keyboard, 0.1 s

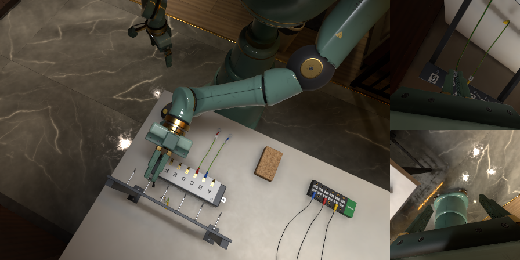R -109 728 594, 0 100 0, -53 0 85, 110. L -91 577 97, -43 21 -88, 88 33 -35, 9. Base. Camera 802, 3 93 35, 100 -3 0

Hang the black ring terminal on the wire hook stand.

L> a2 f1 s5 x9
